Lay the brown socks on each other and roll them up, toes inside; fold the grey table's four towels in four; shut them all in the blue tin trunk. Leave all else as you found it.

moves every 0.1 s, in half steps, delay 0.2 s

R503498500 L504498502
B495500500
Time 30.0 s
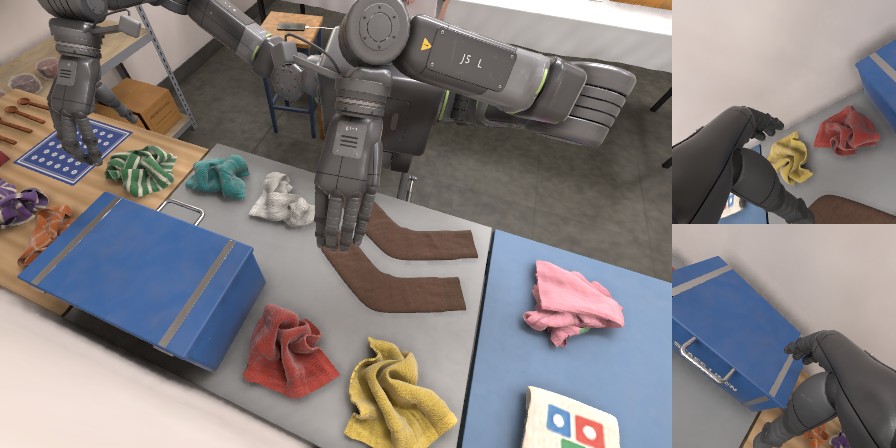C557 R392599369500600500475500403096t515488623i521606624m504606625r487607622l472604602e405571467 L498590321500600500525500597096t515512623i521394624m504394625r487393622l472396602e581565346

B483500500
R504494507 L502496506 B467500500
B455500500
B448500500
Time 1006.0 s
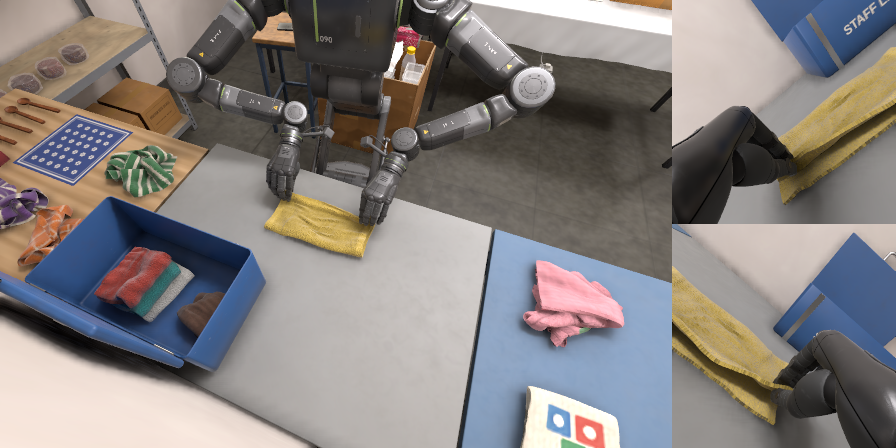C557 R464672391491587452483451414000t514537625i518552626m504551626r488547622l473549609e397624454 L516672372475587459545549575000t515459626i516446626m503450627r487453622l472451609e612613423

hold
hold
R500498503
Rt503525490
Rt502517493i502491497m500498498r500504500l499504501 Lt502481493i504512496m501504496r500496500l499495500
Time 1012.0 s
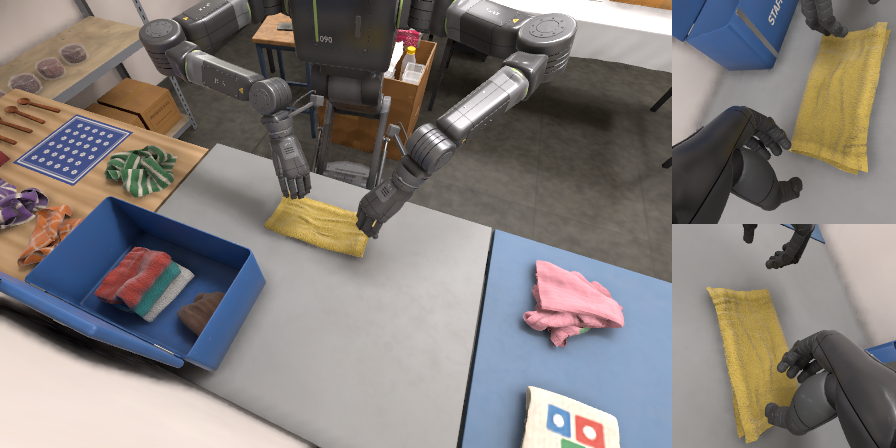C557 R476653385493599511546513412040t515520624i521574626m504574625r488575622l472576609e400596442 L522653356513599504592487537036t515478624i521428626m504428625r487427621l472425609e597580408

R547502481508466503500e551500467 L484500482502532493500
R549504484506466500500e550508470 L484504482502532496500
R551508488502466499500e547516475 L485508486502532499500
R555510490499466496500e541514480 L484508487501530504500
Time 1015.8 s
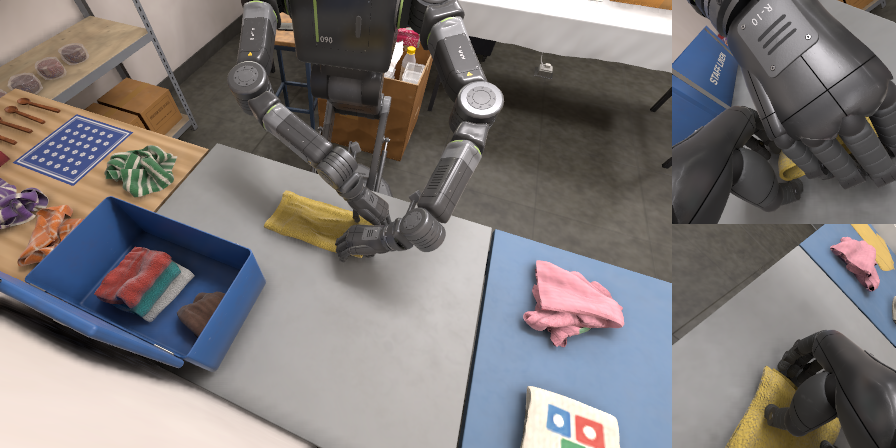C557 R519676371490599503596510472037t515522624i521574625m504575625r488572622l472574609e446613428 L511676349488599503595512472035t515477624i521427625m504426625r487429621l472427609e574609402

R494498505i500492498m500493499r500495500l500495500 L495498504t501484495i500511498m500507499r500504500l500504500
Rt500505500i500495500r500495500l500494500 L494498502t501489497r500504500l500504500
R494498505t500502501i500496500m500497500r500495500l500495500 L494498502t500496499i500506499m500504500r500505500l500505500
R493498504t500500501r500496500l500496500 L495498504t500499500i500504499r500504500
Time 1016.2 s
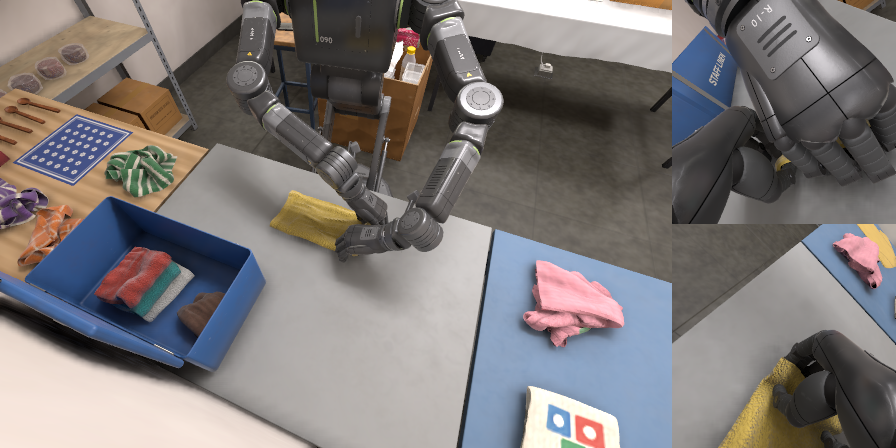C557 R518676371488599503595512472008t517541619i521563623m504566623r488567622l472569609e445612428 L510676350488599504595513472007t517458620i521437624m504434624r487433621l472431609e574609402

R493500504m500498501r500496500l500496500 L495498504t500500501i500504500r500504500l500504500
R493500504t499498501i500497500r500497500 L494500502m500502500r500503500
Rt499500501m500498500 L493500504t500498500l500502500
R493500504t500504499i500495499m500497499r500498500l500498500 Lt500495499i500504499m500503500r500502500l501502500
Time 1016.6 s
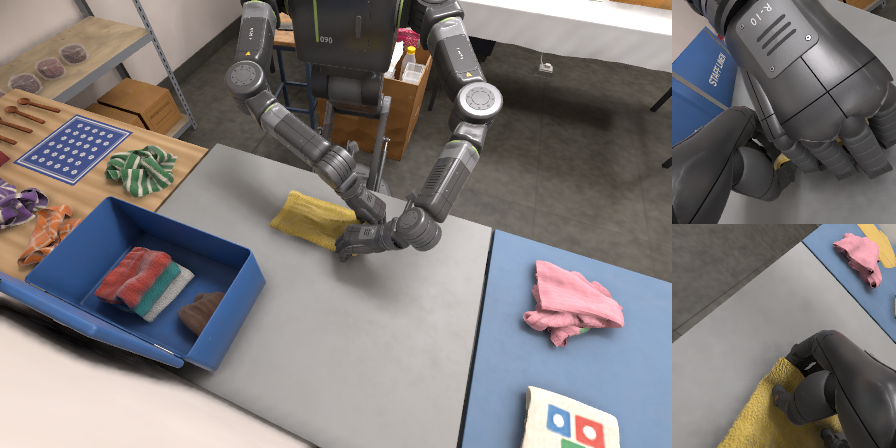C557 R517676372488599503595512472008t517540621i521562624m504564624r488562622l472564609e444612428 L509676350488599504595513472007t516460621i521439624m504437624r487438621l472437609e574609402

R493500504t500508498i500493498m500496499r500498500 L495500504t500493498i499505499m500503500r500502500l500502500
R493502504t501510496i499492497m500495499r500498500l500498500 L495500504t500492497i499506498m500503499r500502500l500502500
R494502505t501512495i499490497m500495499r500498500 L493500504t501490496i499508498m500504499r500502500l500502500
R493502504t501514494i499489496m500495498 Lt501486494i500510497m500505499
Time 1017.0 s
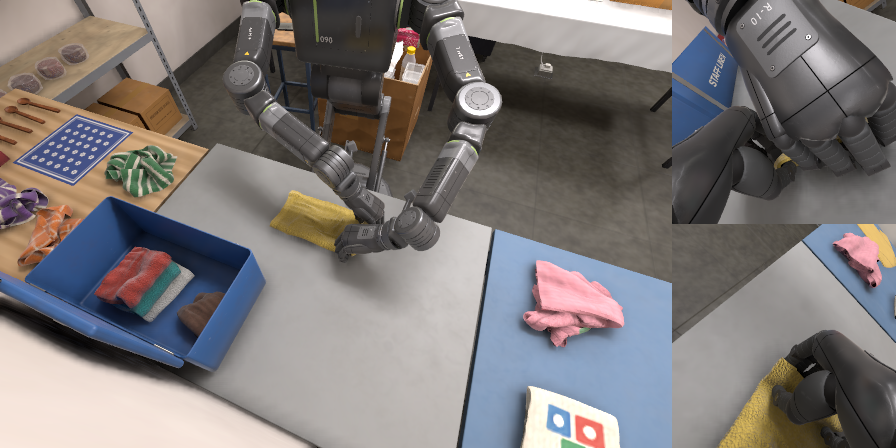C557 R516676372488599503595512472006t516541621i521561624m504562624r488560622l472561609e443612428 L509676350488599504595513472005t516459621i521440624m504439624r487441621l472439609e574609402

R493502504l501499500 L493502504t501485494i500511497
R493502504t501515494i500488496m501495498r500499500 Lt502484494i500511496m500504499r500501500l500501500
Rl500499500 L494502505i499512496m500504499r500502500l500502500
Rr500499500l500499500 Lt501483493r500502500l500502500
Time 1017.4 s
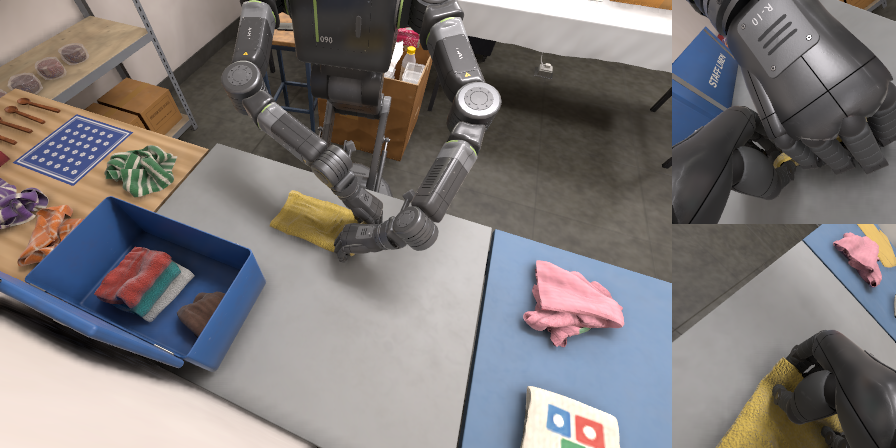C557 R515676372488599503595512472004t516542621i520561624m504561624r488558622l472560609e442612428 L508676350488599503595513472002t516459621i521441625m504442624r487443621l472441609e573609401

Rm500494498 Li499513496m500504499r500502500l500502500
Rr500499500 Lr500502500
Lt502482492i499514495m500505498l500502500
Ri500487496l500499500
Lr500501500
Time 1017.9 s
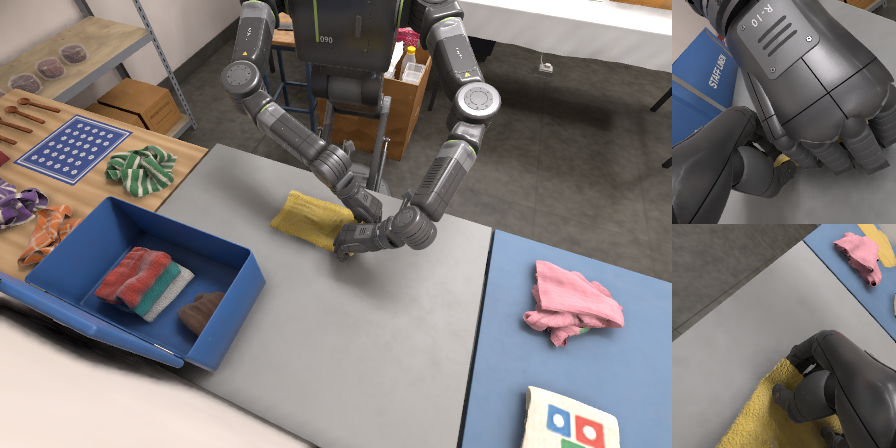C557 R515676372489599503595512472004t516542621i521561625m504561624r487557622l473559609e442612428 L507676351488599504595513472001t516458622i521441625m504444624r487446622l472444609e573609401

Rt501515494
Ri499487496r500499500
Rm500494498
R495502504t501516493r500498500 L498502501499500498500
R495500504502500499500l500499500 L497500503499500496500
R495494504499500496500t501517493m500494498 L497494503498500494500
R494490505498500491500i499486495r500499499 L495488504498500491500e496480495
R494484505497500490500m501493498 L495484504497500490500i500514495
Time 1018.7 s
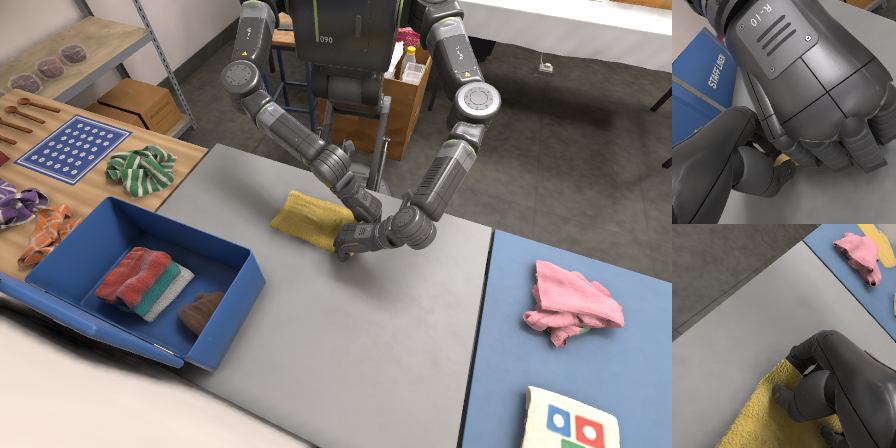C557 R515675372489599503595511472004t516541622i521561625m504560625r487556622l472558609e441613428 L507676351489599503595511472001t516458622i520441625m503444624r487447622l472445609e573608401

R493478504495500488500r500498499l500499500 L493480504495500488500
R492476507495500488500t501517492i499485495 L491478505495500488500
R488476508497502490500m500493497 L488474508497500490500l500501500
R487476509498502491500r500499500 L482472510498502491500t501481492i499514495m501505499r500501500
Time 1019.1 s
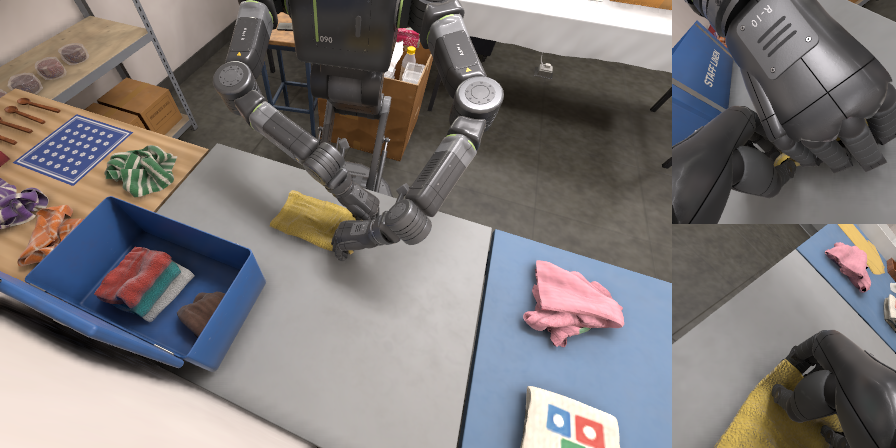C557 R514673373495600501596505472003t516542622i521561625m504559625r487556622l472557609e437613429 L506673351495600501596505472000t516458622i521441625m503444624r487447622l472445609e573605401

R481474509498502491500t501518493l500499500 L478472511496502493500
R478472511499500493500t502518492r500499500 L475472511498502494500i499515495m501505498
R476472512499500493500 L474472512498502494500t501480491r500501500l500501500
R475474514498502494500t502518492i499484494m500492497r500498500 L472474514499502493500m500505498
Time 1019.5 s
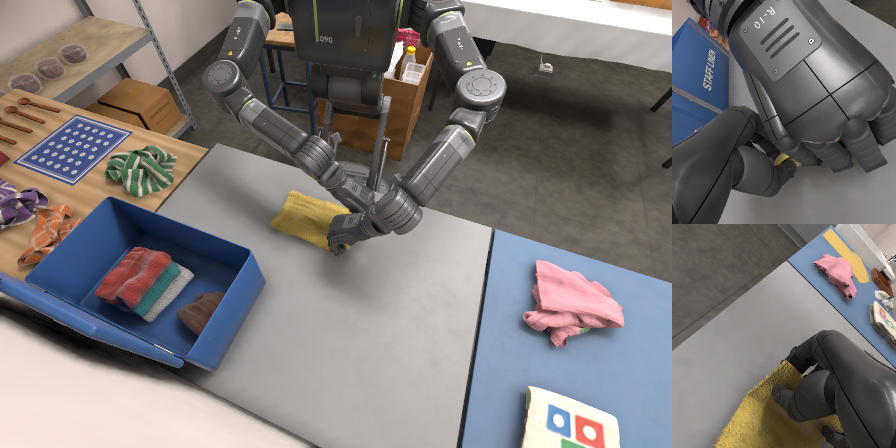C557 R511668374502600499596497471003t516542622i521561626m504559625r487555622l472556609e428613431 L503668352502600499596498471000t517458623i521441626m504445624r487448622l472446609e572599399

R471478515498502494500 L471478515499502493500i499515494
R476484512499502496500 L476484512498500494500
R487492506 L487492509m500506498r500501500
Li498515494
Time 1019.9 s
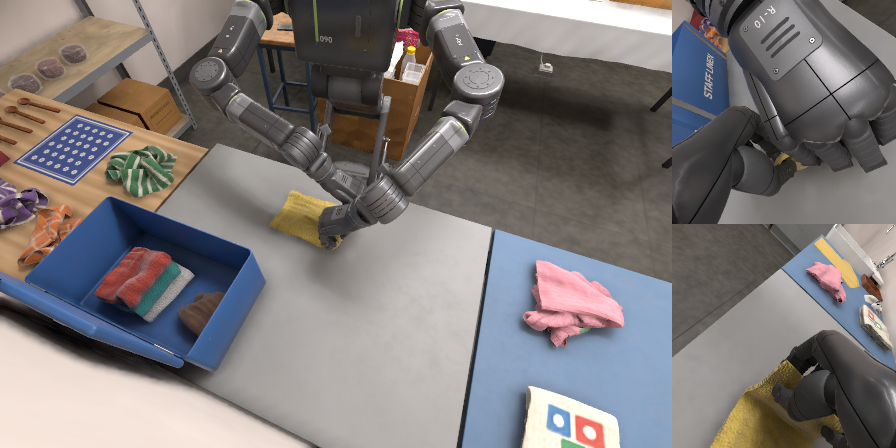C557 R507664376506600498595494470003t516542622i520561626m503559626r487554622l472555609e422613433 L499664354506600498595494470000t517458623i522442626m504445625r487448622l472447609e569597399

hold
Lt501479491l500501500
hold
R494496505499500498500 L495496504i498516494
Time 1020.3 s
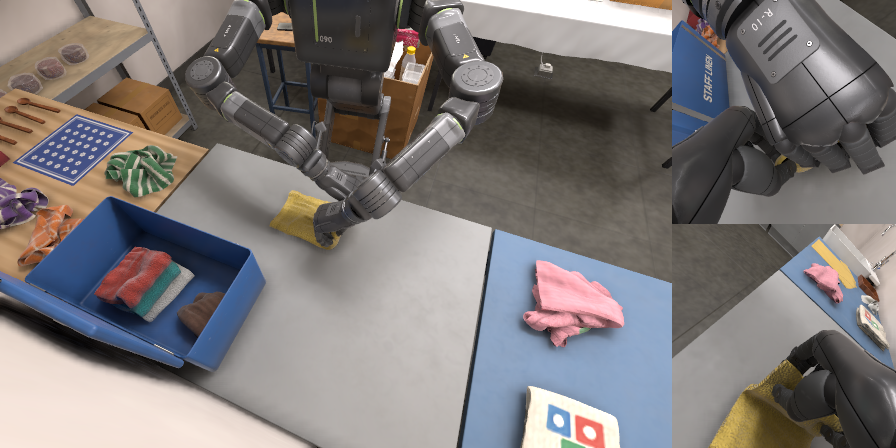C557 R505663376507600498595493470003t516542622i520561626m503559626r487554622l472555609e420613433 L497663355508600497595492470000t517458623i522442626m504446625r487449622l472447609e568596399

R482494510499500496500e477498510 L481492509499502496500m501506497e482488497
R471490515498502494500 L468490515498502494500r500501500e469480495
R463488519496502493500 L460488518496502493500t502479490l500501500e468484496
R462490520498502491500 L459488520496502493500e466490497
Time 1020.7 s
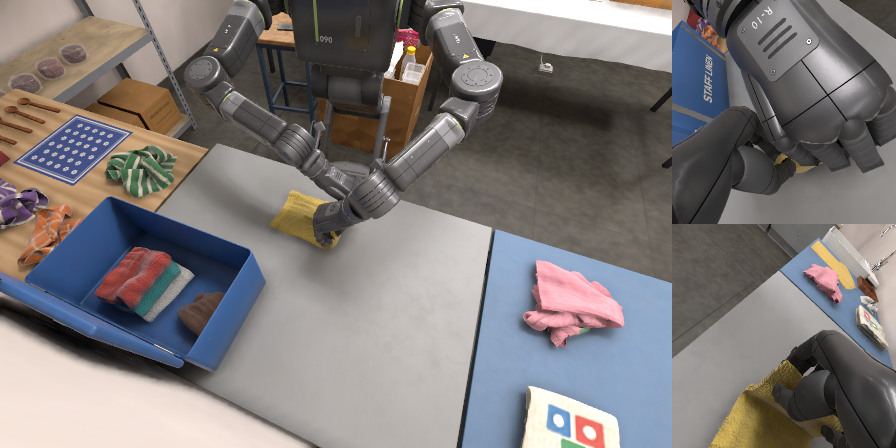C557 R503663377509600497595491470003t516542622i520561626m503559626r487554622l472555609e416612435 L495662356509600497595491470000t516458623i520442626m504446625r487449622l472448609e566594398

R463492519498502491500 L460490518498502491500e462492499
R465492517498502491500 L463492519498502491500e462492499
R465496517498504491500 L463498519496502493500e462494499
R465502517498504494500 L463500519496504493500e462496501
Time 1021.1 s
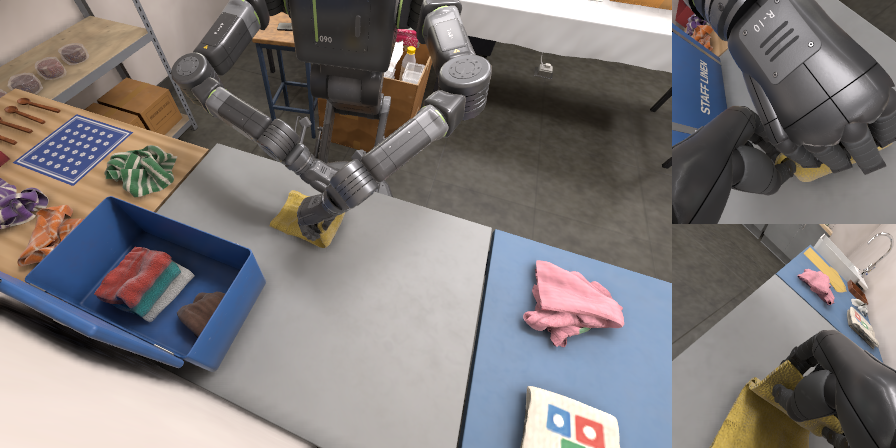C557 R497661380514599495594486469003t516542622i520561626m503559626r487554622l472555609e409613439 L488661359514599495594486469000t516458623i520442626m504446625r487450622l472448609e561592398

R465506517498502494500t502518492 L463504519498504494500e459500501
R467508517496502493500 L463508519498502494500
R466510516498502491500 L463510519496502493500
R467510517498502491500 L465510517496502493500
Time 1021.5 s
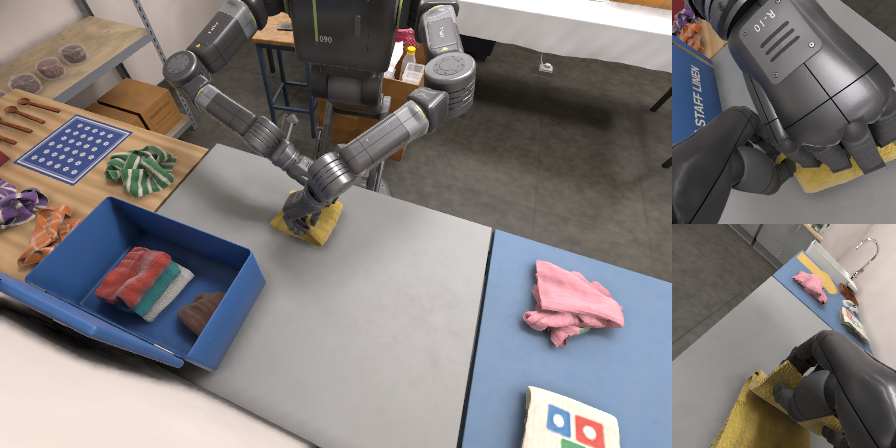C557 R489662383519598493592480467003t515542622i520561626m503559626r487554622l472555609e400616447 L480661362519598493592480467000t516458623i520442626m504446625r487450622l472449609e552591398

R466510516496502493500 L465510517496502493500
R469512516498502494500 L466512516498502494500
R469514516499502496500 L466512516498502494500
R473516515499502496500 L471516515499502496500
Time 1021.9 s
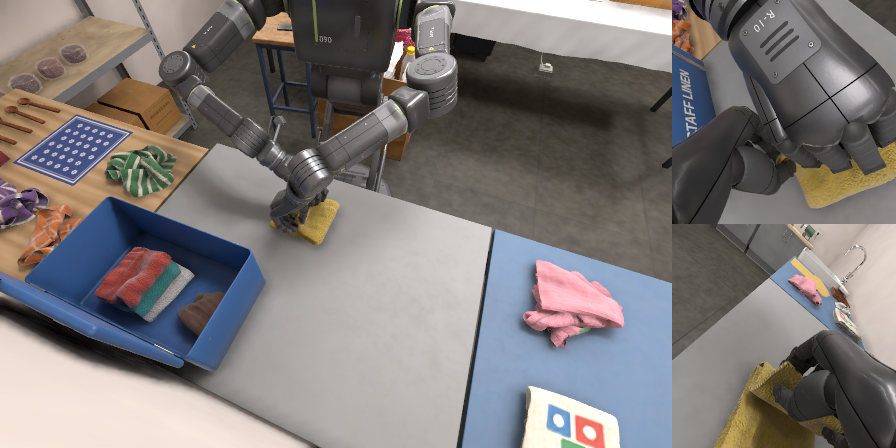C557 R483664386524597491591474466003t515542622i520561626m503559626r487554622l472555609e396619452 L473664365524597491591475466000t516458623i520442626m504446625r487450622l472449609e545591399

R475518514499502496500 L472518514497502497500
R476520512 L475518514497502497500
R478518511499502498500 L476516512
R479514510499502498500 L479514510499500498500
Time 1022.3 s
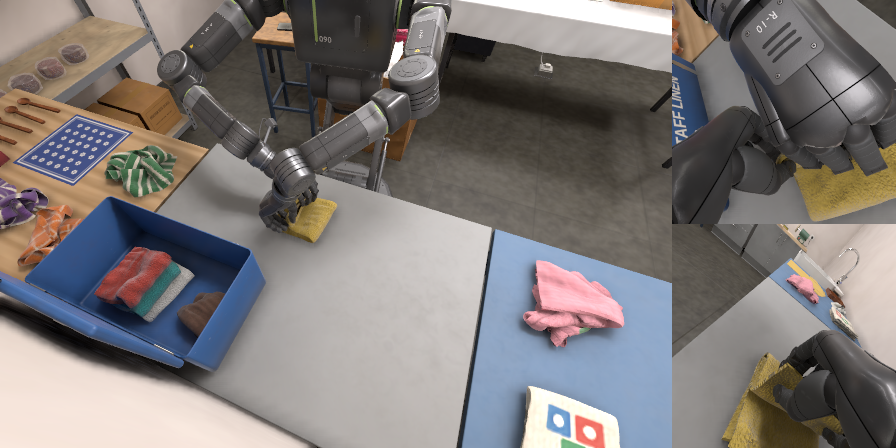C557 R477667388527596490589471465003t515542622i520561626m503559626r487554622l472555609e392622458 L467667367527596490589471465000t516458623i520442626m504446625r487450622l472449609e538594400

R487510509 L487512509499500498500
R494506505499500498500 L492506507
R498504504
hold
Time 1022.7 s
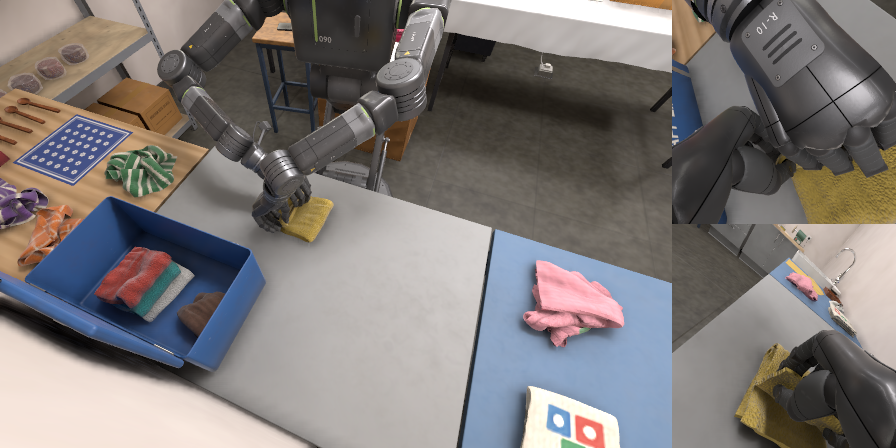C557 R473670390528595489588470465003t515542622i520561626m503559626r487554622l472555609e390624462 L462671369528595489589469465000t516458623i520442626m504446625r487450622l472449609e532596402

R501498502 L501498502
hold
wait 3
R506500500 L504498502
hold
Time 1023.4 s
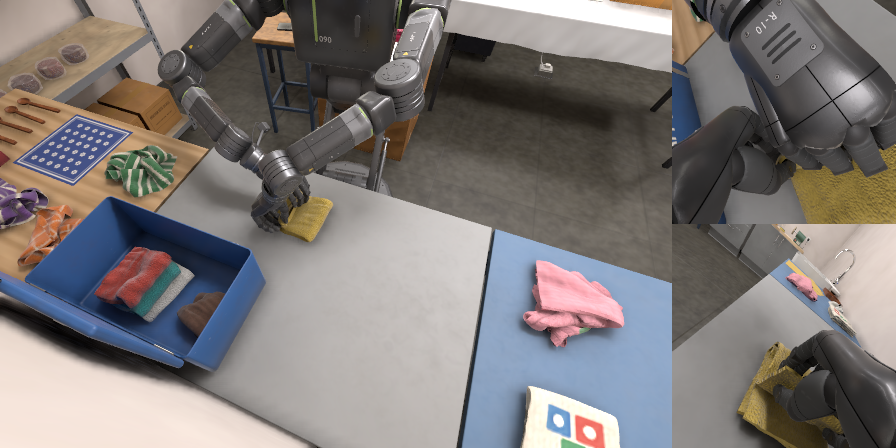C557 R472671390529595488588469465003t515542622i520561626m503559626r487554622l472555609e389624463 L461671370529595488589469465000t516458623i520442626m504446625r487450622l472449609e532596402

L504498499
L503498500
hold
hold
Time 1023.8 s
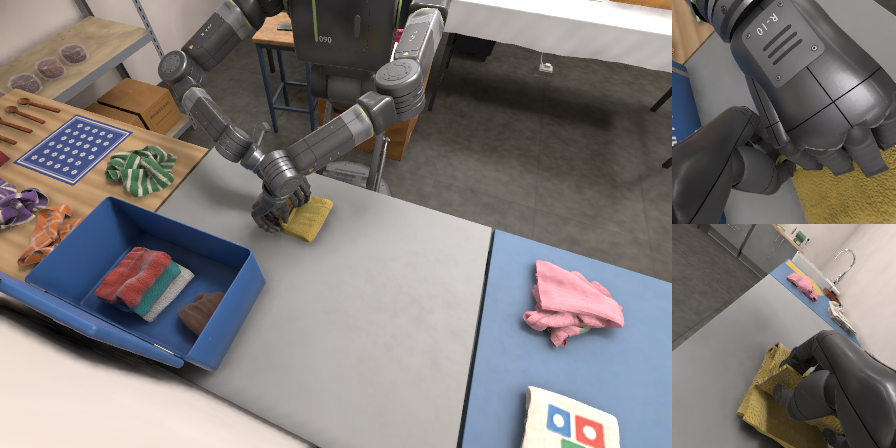C557 R472671390529595488588469465003t515542622i520561626m503559626r487554622l472555609e390624462 L462671369529595488589469465000t516458623i520442626m504446625r487450622l472449609e532596402

Rt503517493i500485495r500500499 Lt502480491m500505498r500499500l500499500
Rt501507497i500492497m501498498r500505500l500505501 Lt501491496i501508497m500499499r500493501l499494501
R501498502t500491501i501502499m501505499r501508499l499510501 L501498502t499508500i501496499m500490500r500487501l498487501
Rt500483502i500508499m501509499r501512500l500513500 Lt499517501i501489499m500486500r500485500l501486500
Rt500482502i500510500m500509500l501508499 Lt499519502i500488500m500487501r500491499l501487499
Rt500486501r500508500l501507499 Li500492500m500494501r500492499
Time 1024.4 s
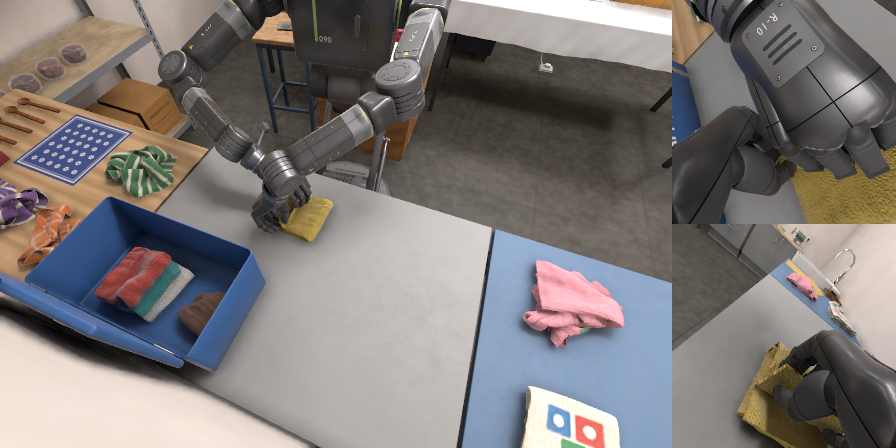C557 R472671390529595489588469465009t515537622i521561625m504563625r488560621l472563610e390624462 L462671369529595488589469465007t516462623i521440625m504440624r487441622l471439610e532597402

R501498502t500496500i500502500m500502500 Lt500504500i500498500r500495500l500495499
hold
Lt500499500
R500498503t500505500i500499500m500499500r500495500l500495500 L500496503e498512501
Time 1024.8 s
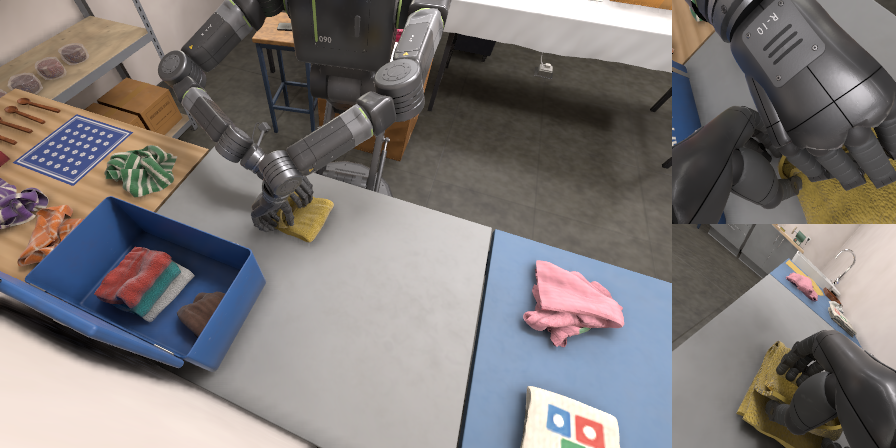C557 R472671390529595489588469465032t515523624i521570625m504570625r488570621l473571609e390624463 L462671369529595488589469465031t515477624i521430625m504431625r487431622l472429609e532597402

R498498504t500509499i500497500m500498500 L498496504e496514501
R497498503t501512498i500495499m500497499 L495498504e493514504
R497496503t500508498r500498500l500498500 L495498504e493512504
R495498504t500502500i500498500m500498500r500498500l500498500 L497498505e494512502
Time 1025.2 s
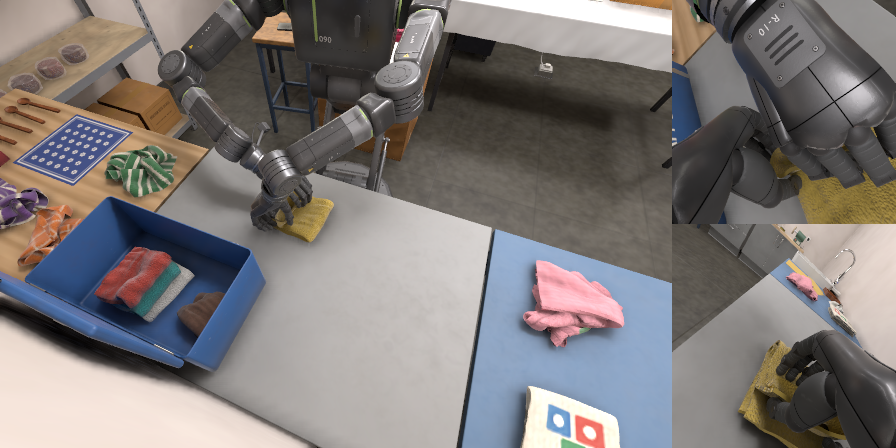C557 R472671391529595488588469465024t515529623i521568625m504568625r488566621l473567609e389624463 L461671370529595488589469465030t515476624i521430625m504431625r487430622l472428609e531598403

R497498505t499497501r500498500 L497498503e493510504
R495496504i500501501r500498500l500498500 L495498504e493510504
R495494504t500497501r500498500l500498500 L494496505e490510503
R491492505 L492494507e491508505
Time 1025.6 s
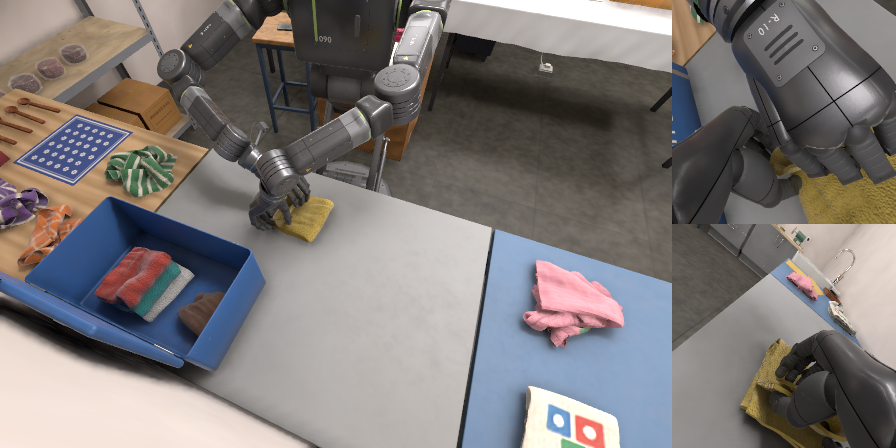C557 R471671391529595488588469465018t515533623i521565625m504566625r488563621l473565609e389624464 L460671370529595488589469465030t515476624i521430625m504431625r487430622l472428609e531600403

R490490506i500499500l500499500 L491488505e488504505
R488488508r500499500l500499500 L488486508e488504505
R488484508t500499500 L487484509e485502505
R487478506 L487480509e485500505
